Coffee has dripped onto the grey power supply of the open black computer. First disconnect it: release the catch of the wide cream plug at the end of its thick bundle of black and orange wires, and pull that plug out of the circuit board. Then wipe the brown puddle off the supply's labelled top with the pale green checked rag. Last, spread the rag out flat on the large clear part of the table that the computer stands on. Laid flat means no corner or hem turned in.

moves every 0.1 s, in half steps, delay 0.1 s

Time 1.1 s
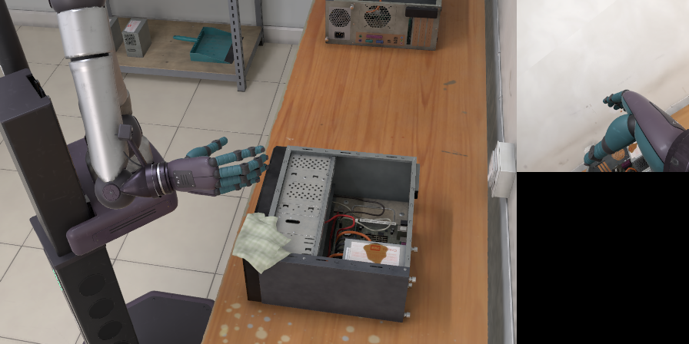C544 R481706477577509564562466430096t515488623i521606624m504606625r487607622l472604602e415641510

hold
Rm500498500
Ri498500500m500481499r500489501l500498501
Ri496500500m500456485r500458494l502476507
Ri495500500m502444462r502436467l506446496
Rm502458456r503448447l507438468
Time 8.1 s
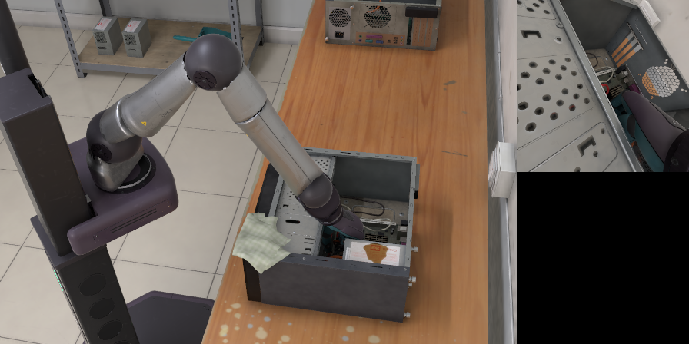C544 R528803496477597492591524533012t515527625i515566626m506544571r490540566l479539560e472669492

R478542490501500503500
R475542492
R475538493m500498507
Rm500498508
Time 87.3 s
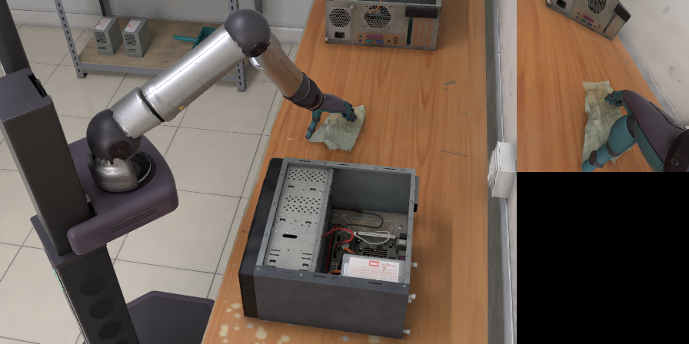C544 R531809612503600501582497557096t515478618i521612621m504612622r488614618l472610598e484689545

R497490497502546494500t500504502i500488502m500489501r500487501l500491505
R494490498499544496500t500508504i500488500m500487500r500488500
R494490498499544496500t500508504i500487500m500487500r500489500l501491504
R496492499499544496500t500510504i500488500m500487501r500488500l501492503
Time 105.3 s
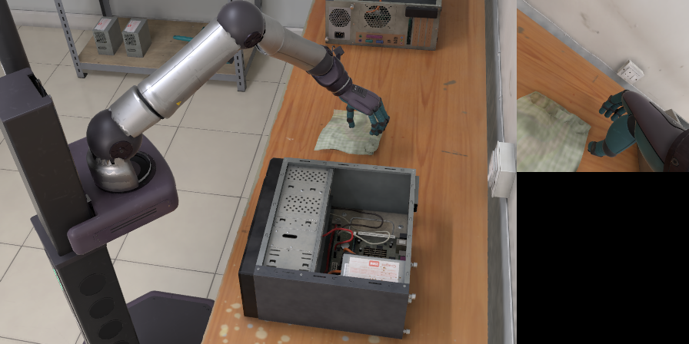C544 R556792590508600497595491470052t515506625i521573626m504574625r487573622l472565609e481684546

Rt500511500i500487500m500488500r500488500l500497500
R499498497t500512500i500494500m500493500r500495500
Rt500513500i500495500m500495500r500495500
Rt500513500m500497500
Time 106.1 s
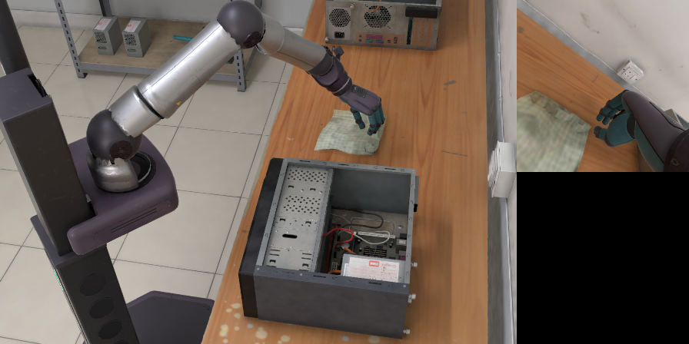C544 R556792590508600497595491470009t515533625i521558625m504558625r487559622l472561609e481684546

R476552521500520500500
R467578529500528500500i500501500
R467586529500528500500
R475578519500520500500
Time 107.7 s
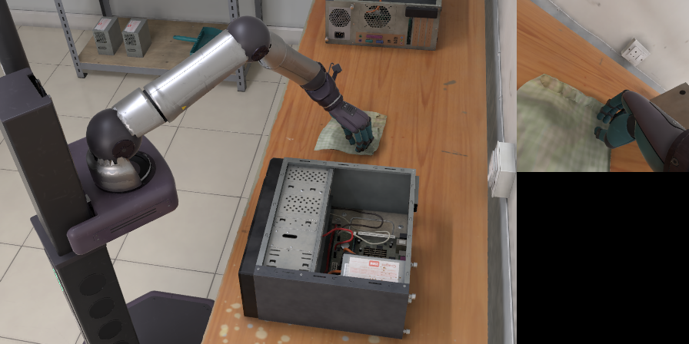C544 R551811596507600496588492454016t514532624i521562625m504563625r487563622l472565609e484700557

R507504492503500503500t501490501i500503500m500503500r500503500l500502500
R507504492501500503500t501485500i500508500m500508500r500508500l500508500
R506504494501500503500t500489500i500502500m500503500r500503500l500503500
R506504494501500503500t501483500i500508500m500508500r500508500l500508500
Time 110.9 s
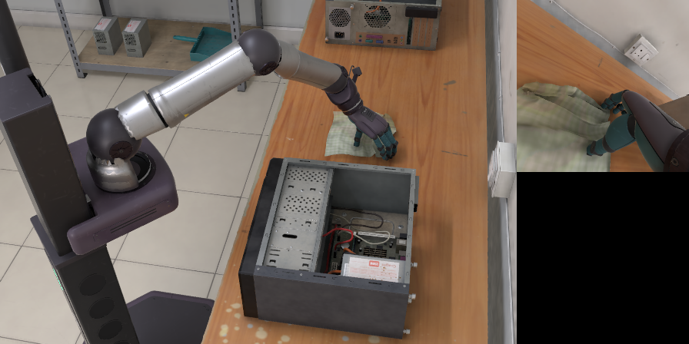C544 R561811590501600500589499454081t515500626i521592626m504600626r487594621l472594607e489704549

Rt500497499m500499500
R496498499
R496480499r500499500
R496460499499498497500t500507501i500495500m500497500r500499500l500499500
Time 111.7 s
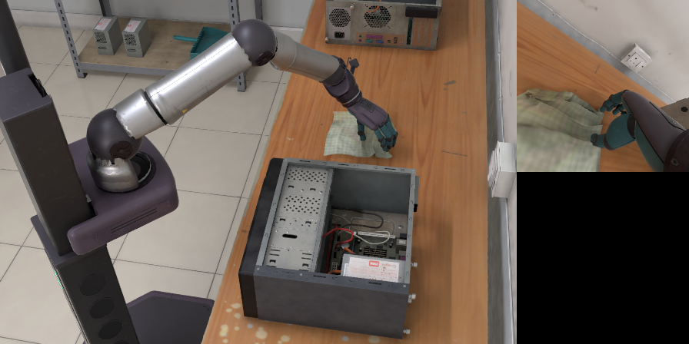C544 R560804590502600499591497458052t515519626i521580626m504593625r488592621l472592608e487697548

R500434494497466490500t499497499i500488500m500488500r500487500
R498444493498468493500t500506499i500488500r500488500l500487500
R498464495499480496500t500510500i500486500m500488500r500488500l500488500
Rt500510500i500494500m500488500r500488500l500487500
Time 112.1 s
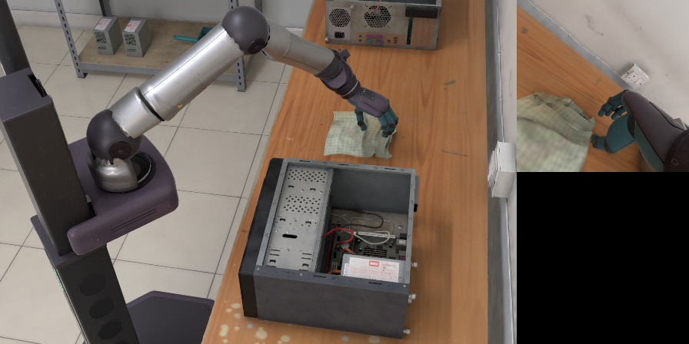C544 R561792589508600498597492478040t515519624i521568626m504579626r488577621l472575609e483687544

Ri500493500m500488500r500488500l501488500
Rt500510500i500494500m500487500r500488500l501495500
Rt500508499i500496499m500494499r500494500l500497500
Rt502519494i500487496m500495498r500495500
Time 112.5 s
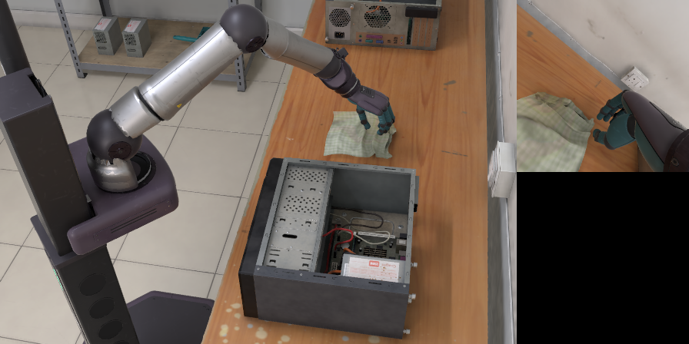C544 R561791589508600498598492480017t515529624i521560626m504564626r487562621l473562609e483685543

Rt500503500i500499500m500496500
Rt499500501
hold
R500500500t500505499i500497499m500499499
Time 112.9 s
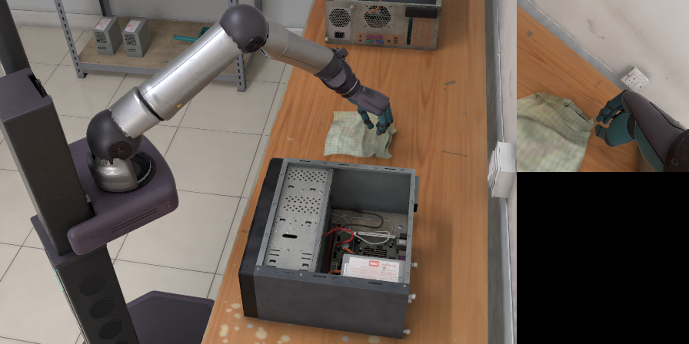C544 R561791589508600498598492479006t516536623i521556625m504559625r488559621l472561609e483685543

R512510521501496503500t501504498i500498498m500501499r500501500l500501500
R529520546500492506500t500499500i500502500m500502500r500503500l500502500
R541530567501490509500t500493502i500507501m500503501r500504500l501503500
R547534573501490509500
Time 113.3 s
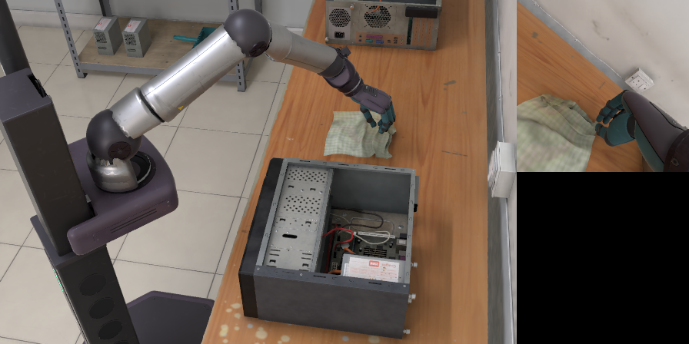C544 R563793594506600498598494482006t515537623i521557625m504560625r488560621l472562609e484688544

R544534574504490508500t500496501m500502500
R543532572504488508500l500501500
R531524551
hold
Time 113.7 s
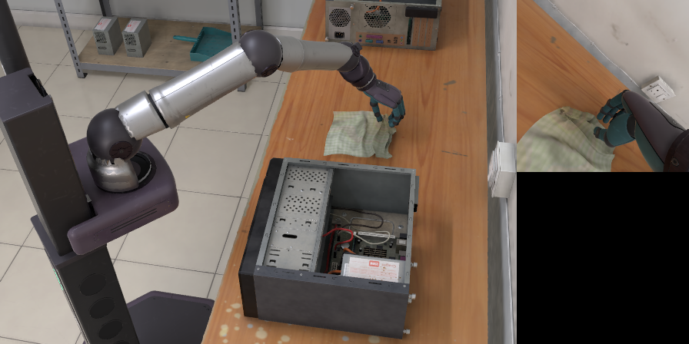C544 R571799607501600500599499488014t515532625i521561625m504562625r487563621l473564609e489704549

hold
R500498500500500500500
R499498497
hold
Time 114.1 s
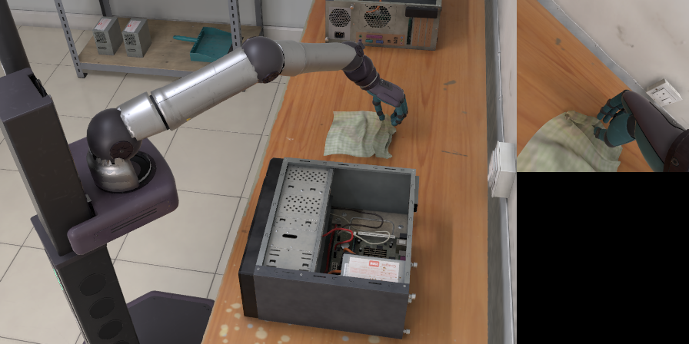C544 R572800609500600500599500489014t515532625i521561625m504562625r487563621l473564609e490709550

R498498499500498500500t500495500i500505500m500504500r500504500l500504500
R494500506501486498500t500485500i500515500m500514500r500514500l500513500
R490506516501474496500
R486510523501462496500l500510500
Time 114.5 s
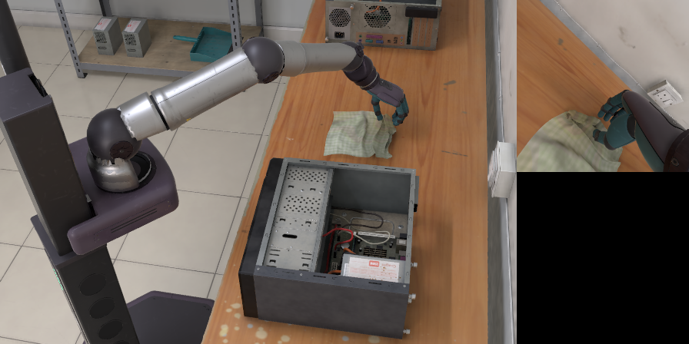C544 R572801609500600500600500493031t515524625i521570626m504570625r487571622l473572609e490709550

R485512526501458496500
R482512528501456496500r500501500
R483512526501456496500
R483520524501458496500
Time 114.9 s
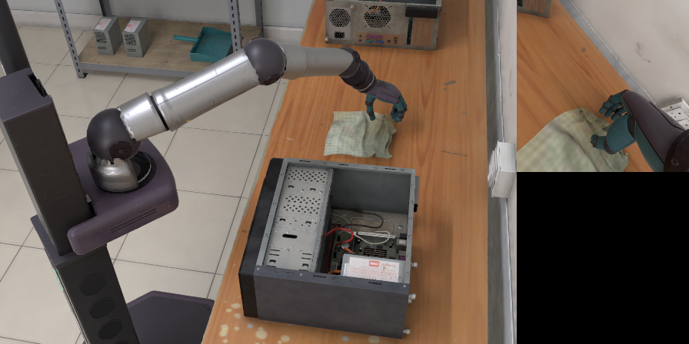C544 R570803614502600500598498518044t515517625i521576625m504576625r487577622l473579609e491708548

R486528523501462498500
R488540515501474498500
R496542507
R496534499
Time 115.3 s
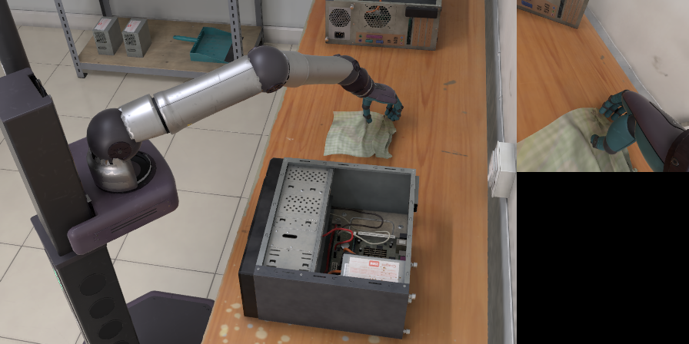C544 R568808618504600501593496537044t515517625i521576625m504576625r487577622l473579609e492712545

R498516499
hold
hold
R501504498t500497500i500503500m500503500r500503500l500503500
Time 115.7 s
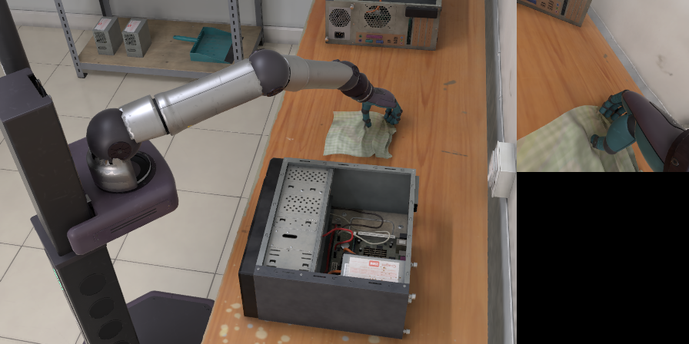C544 R568811618504600501592496538044t515517624i521576625m504576625r487577622l473579609e493714546

R504504499t500494500i500506500m500506500r500506500l500506500
R506504500499500502500t500493500
R508504501t500492500i500504500m500505500r500505500l500504500
R506504500t500491500i500504500m500504500r500504500l500504500
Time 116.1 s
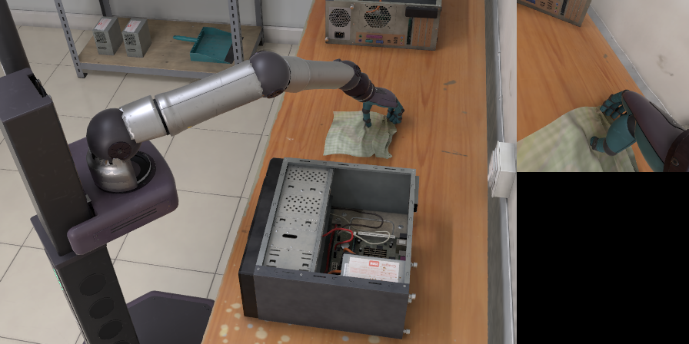C544 R568811618503600501592496538052t515514624i521581625m504581625r487581622l472584609e493715546

R506502500t500490500i500505500m500505500r500505500l500504500
R506502502t500489499i500505500m500505500r500505500l500504500
R506502502t500490499i500505500m500505500r500505500l500503499
R506502502500502500500t500490499i500505500m500505500r500505500l500504499
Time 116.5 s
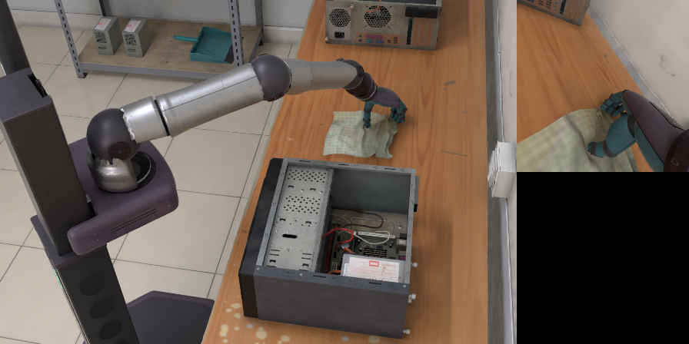C544 R570811619503600501592497538069t515503624i521587626m504587625r487588622l472590609e493718546

R506502502t500490499i500507500m500506500r500506500l500507497
R506502502m500505500r500505500
R506500502500500500500t501493500i500506500m500506500r500506500l500506498
R506500500t501496500m500505500l500503499
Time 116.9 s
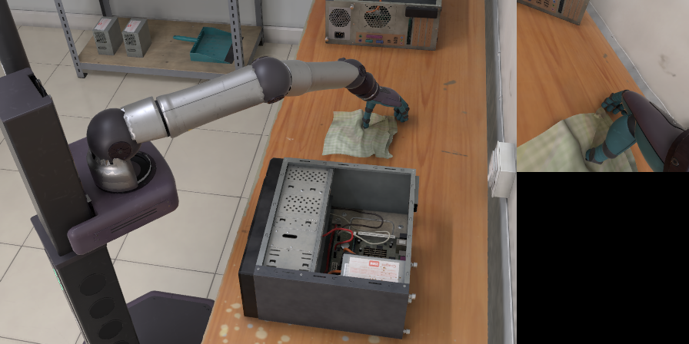C544 R571812620502600501593498538086t515493623i521594626m504593625r487594622l472595607e493720546

R508500501t501496500i500505500m500508500r500506500l500504498
R508500503m500505500
R508500503500500500500t500497499i500505500m500507500r500506500l500505498
R506502502m500505500
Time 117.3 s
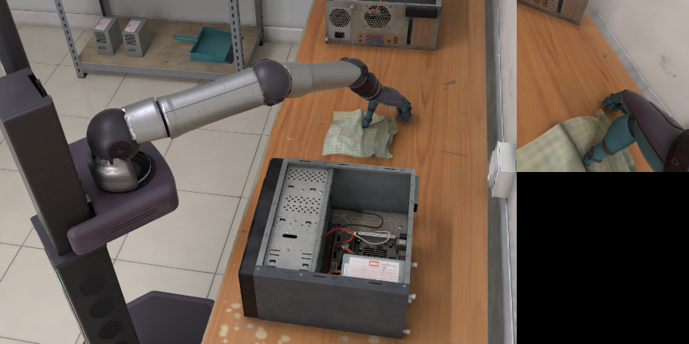C544 R573812620502600500593498538096t516487623i521600626m504601625r487601622l473598606e493722547

R506502502t500500499m500505500
Rt500503501
Rt499504502
Rt499504502m501502500
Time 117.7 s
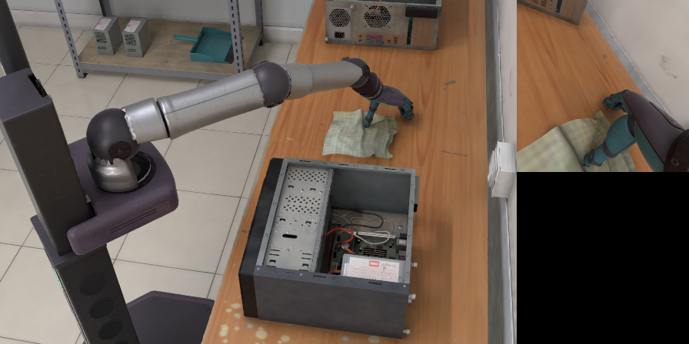C544 R574812620502600500593498538096t516487622i521603625m504604625r487604622l472602603e493724548

Ri500497501m501500500r500496500
Rt500516504i500489503m500494501r500493500l500495503
R499498497t500528504i500483503m500489501
R498482499500508500500t501529504i500485502m500489501r500496500
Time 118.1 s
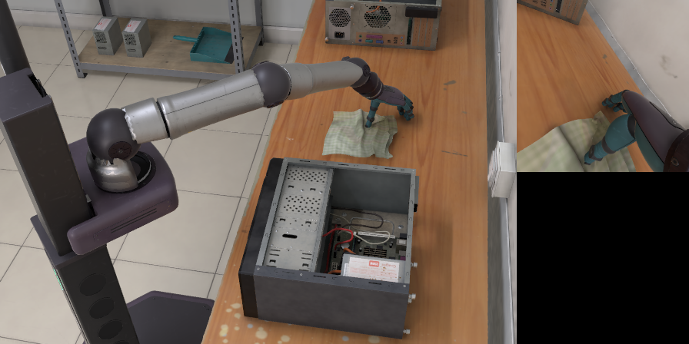C544 R574812621502600500593498538093t515492624i521597627m504603626r487599622l472600605e493724548

R496468501500518500500t501528502i500487500m500491500r500496500l500496502
R494466504501530498500t502533497i499484497m500489499r500495500l500496502
R492470504501538498500t502528495i499485497m500490499r500495500l500495502
R490484503501542498500t499475497i500513498m500497499r500496500
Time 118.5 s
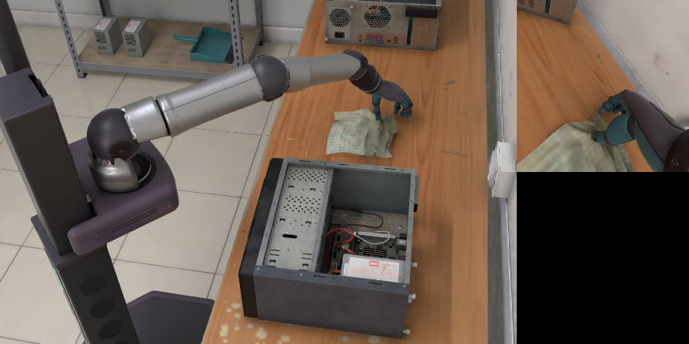C544 R573807621502600500596498527037t516530626i520576627m504589626r487593622l472595607e492721550

R490488505501544498500t499476499i501508499m500490500r500488500l500489502
R492492506501540498500t499495499i501496499m500496500r500486500l500483501
R493494502501528498500t500504498i501491499m500490500r500486500l500490501
Rl500496500
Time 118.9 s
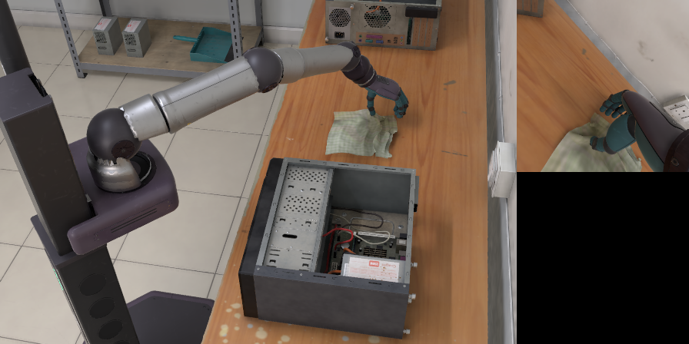C544 R572806622502600500600498503045t515519625i521576625m504580625r487580622l472579610e489720556

Rt500497500r500497500l500499500
hold
hold
R496514501
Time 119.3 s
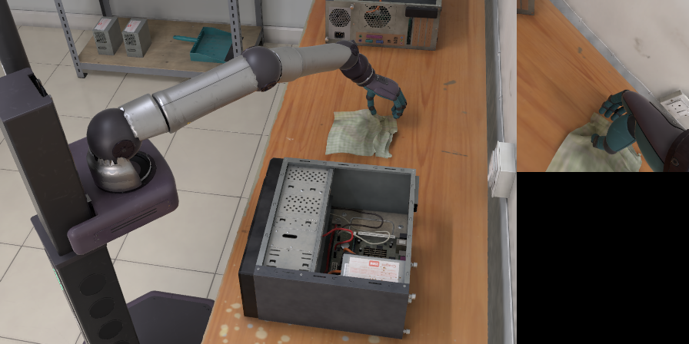C544 R572806622503600500600497499041t515519624i521575625m504575625r487575622l472578610e488720558

R490528503
R490536503
R493532502
R498520499
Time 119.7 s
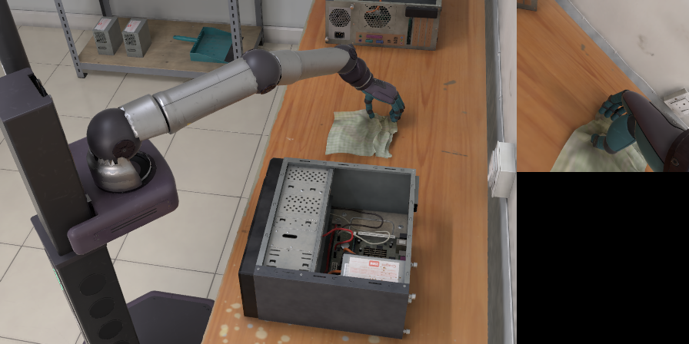C544 R571809623503600500600497499042t515518624i521575625m504575625r487576622l472577609e488723559

hold
Rt500501500
R497506497r500496500l500497500
Rt501507499i499497500m500498500r500495500l500495500
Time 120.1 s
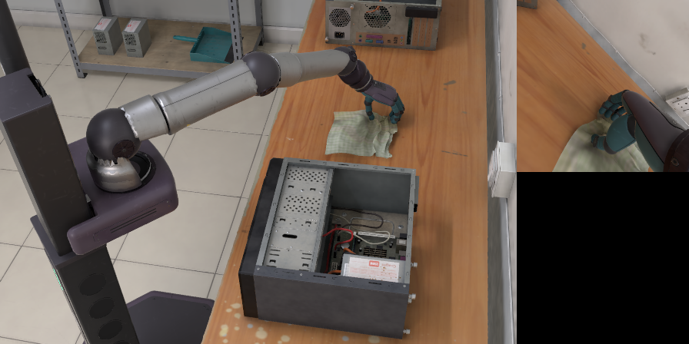C544 R571811623503600500600497499042t515518624i521575625m504575625r487575622l472577609e488724559

Rt501513498i499494499m500497499
Rt501515497i500493499m500496499
Rt501509499i500496500r500498500l500498500
Rt500502500m500498500r500497500l500497500
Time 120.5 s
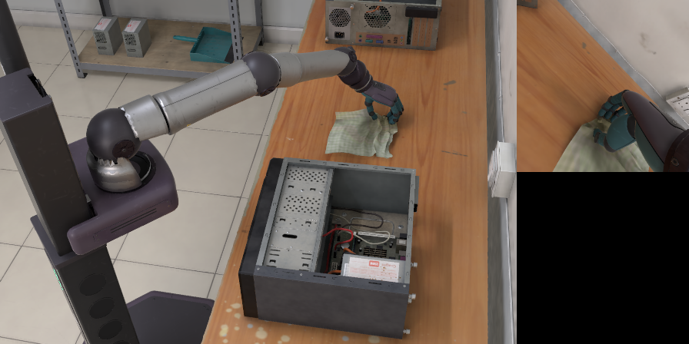C544 R571812623503600500600497499026t515530622i521569624m504572624r487571622l472572610e488724559

Rt500497502r500496500l500496500
Rt500497501m500498501
R499502497t500495501i500502500m500500501r500499500l501500500
R501504496t499493501i500503500m500502500r500504500l500504500
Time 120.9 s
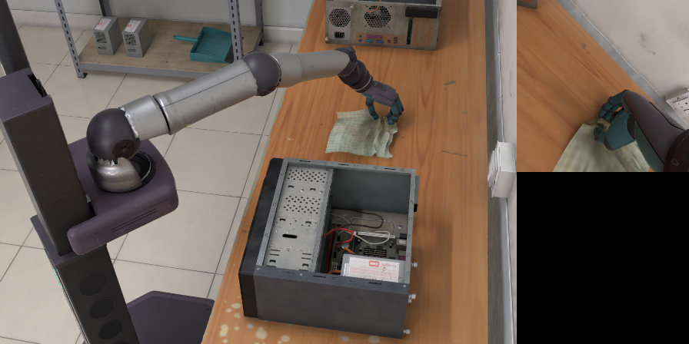C544 R571811623503600500600497499024t516531623i521568625m504570625r487567622l472569610e488724559

R503504497t499484501i500511500m500510500r500512500l500512500
R505504498t499490501i500504500m500504500r500507500l500507500
R505504498t499480501i500511500m500510500r500513500l500512500
R505504498t499487501i500502500m500502500r500503500l500503499
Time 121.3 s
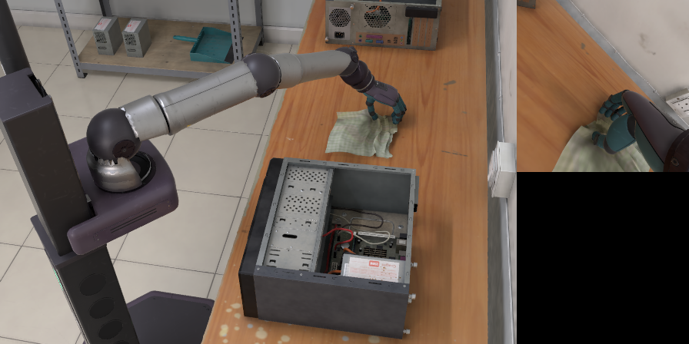C544 R572811623503600500600497499039t515522623i521576625m504576625r487576622l472578610e488725559

R505504498499500502500t500479500i500509500m500509500r500510500l501507500
R505506498t500487500i500502500m500502500r500502500l500502500
R504506499t501482499i500509500m500508500r500509500l500508499
R504504499i500505500r500505500
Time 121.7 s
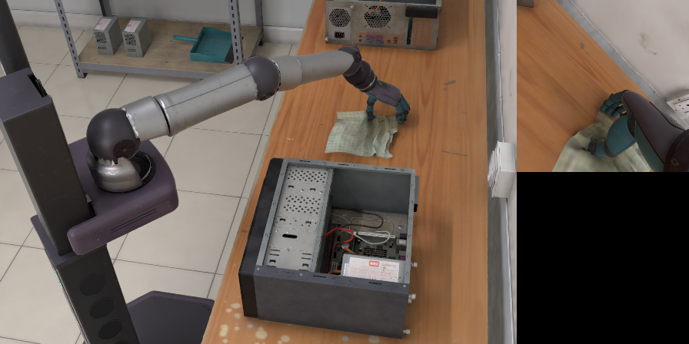C544 R574811623502600500600498499063t515505624i521583625m504583625r487584622l472585610e487728560

R504504499t501487498i500508500m500508500r500508500l500507498
R505504498t501492499i500506501m500508501r500506500l500505499
R507502498500500500500t500494499i500506500m500510500r500506500l500505498
R506502496t500498500i500499500m500502501l500504499
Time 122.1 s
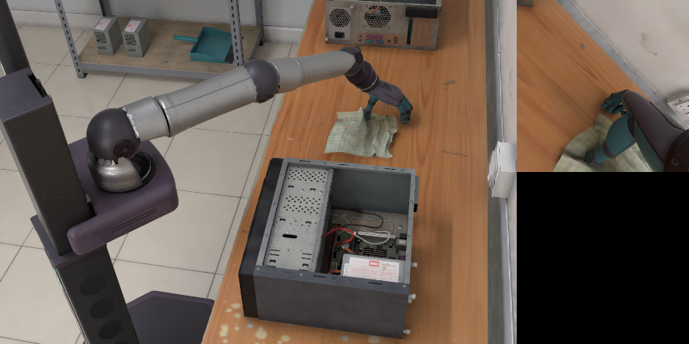C544 R575812623502600500600498499084t516491622i521591625m504589625r487592622l472592608e487730561

R508504496t500506502i500490500m500495500r500490499l500493502
R506502496t500499500i500502500m500507500r501500500l500497501
R506504496t500503502i500510500m500512500r500508500l500506497
R505504498t500506501i500511499m499512500r500509500l501506498
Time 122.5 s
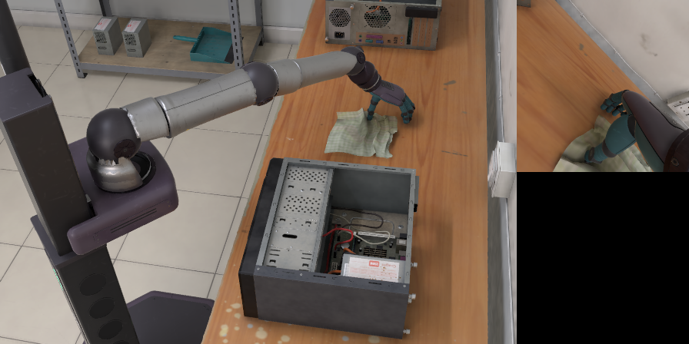C544 R576812623502600500600498499086t515490623i521590626m504593625r488591622l472591608e486733562

R505504498t499502501i500511499m499514500r500510499l500508497
R505506498i500505499m499510499l500505498
Rm500509499
R501506496m500499500
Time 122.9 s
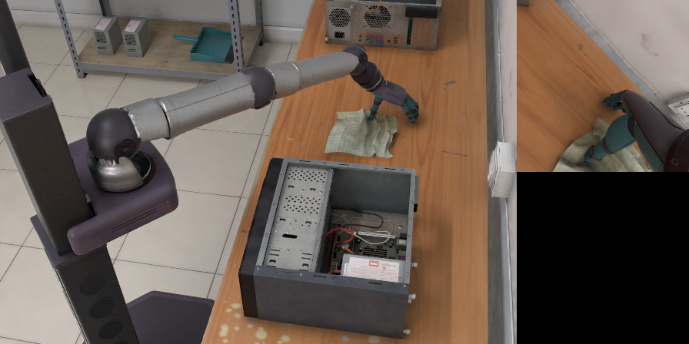C544 R578812623502600500600498499096t515490624i521603625m503608625r488602622l472600605e485737563

R499506497500500500500m501495501
Rm501494501
Rm500495501
Rt500502500i500499501m500499500r500499500
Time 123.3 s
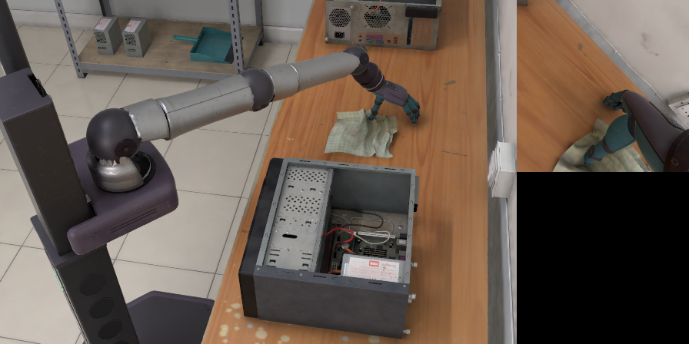C544 R578812623501600500600499499096t515489623i521603625m504607625r488604621l472601604e484739565

Rt500507502i500494502m500498501r500495500l500497501
Rt500513503i500490502m500497500
Rt501523504i500485501m500493501r500494500l500497502
R497500497t501515503i500493500m500495501
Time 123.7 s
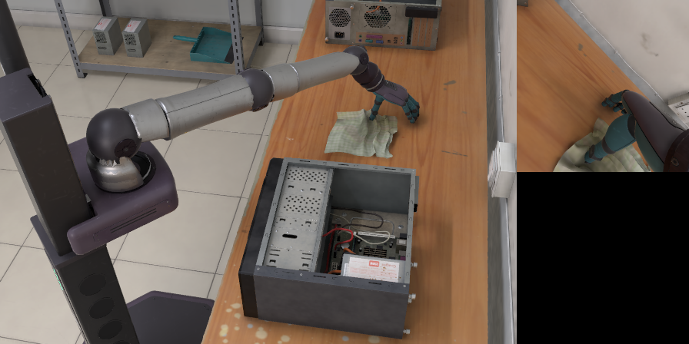C544 R578812623501600500600499499094t514492624i521596626m504606625r488599621l473596607e483740565

R498488495t501508502r500497500l499500500
R491476497500502500500t501493499i500507499m500499500r500501500l500501499
R471470498501508498500t500488497i500511499m500502499r500507500l500506497
R445472500501514498500t500485496i500516497m500507498r500513499l500511494
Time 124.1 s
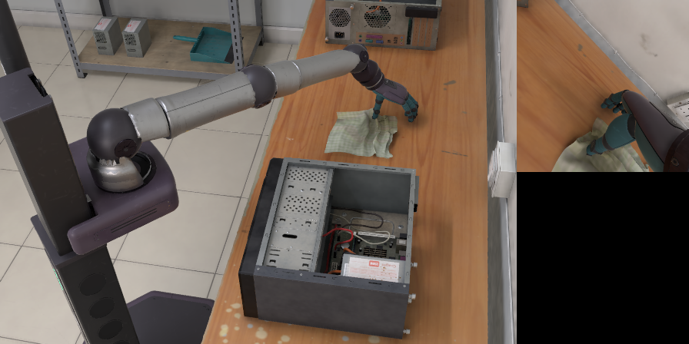C544 R577810623501600500600499498085t515498626i521593626m504601626r488597621l472596606e485736563

R422482499501520498500t500481492i500519493m500515494r500517495l500514491
R417496497500522500500r500513495
R429514497500520500500t500491495r500508496l500507495
R448528497500514500500t500499498i500503498
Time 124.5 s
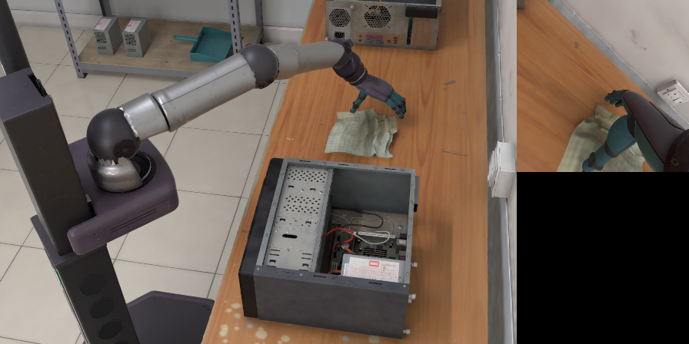C544 R566807623502600500599498487096t515478618i521613620m504615620r488615617l472611597e487720560

R472536497t500501500
R488532498
R496522499
hold
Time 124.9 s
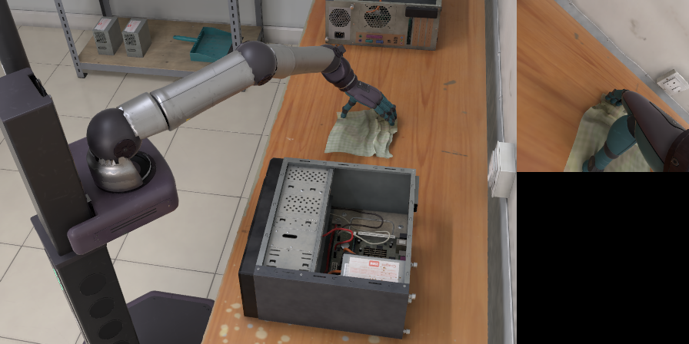C544 R561813623502600500598498483096t515478618i521615619m504616620r488616616l472613596e486719562

hold
R501504498i500503498m500502498r500503498l500503498
R503506499500498500500t500495497i500506496m501506496r500506496l499505495
R505508498t500493495m501506495
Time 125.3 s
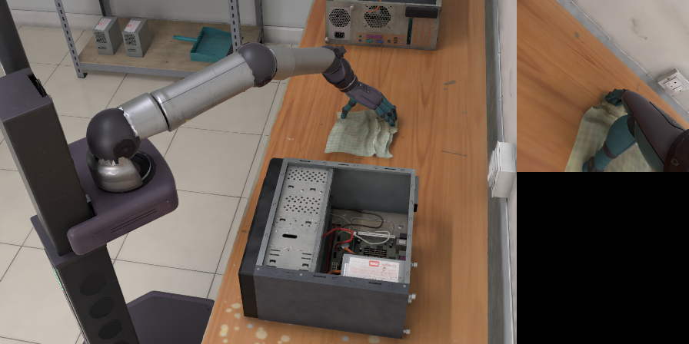C544 R561813623502600500598498483096t515477617i521616618m504617619r488618615l472614595e486720562

R507510498500496500500t498493494i500505496m500505496r500505496
R507508498t499494492i500504497m500503497r500504497l499504496
R509506499500496500500t499495492i500506495m500505496r500506495l498508492
R506506500t501497495m500505496r500504496
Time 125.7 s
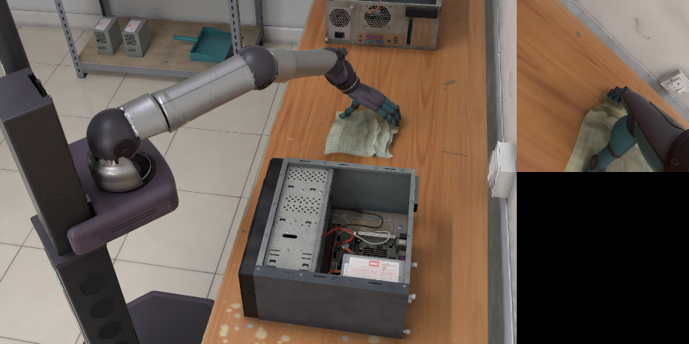C544 R562815623501600500599499484096t514468609i521623613m504624613r487624610l472616593e486722562

R508506501t502496497i500506495m500507494r500506495
R506504500500498500500m500506495l499504495
R507504498t502497499m500503498
R505502498500498500500
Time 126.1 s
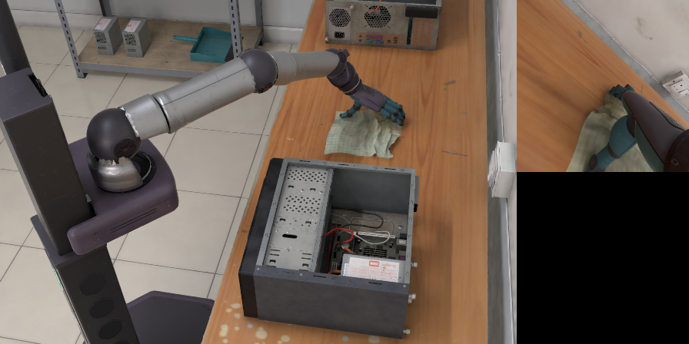C544 R564816624501600500599499486096t515464606i521629608m504632607r487631605l470624585e486725562

Rm500499501
Rm500499501
hold
hold
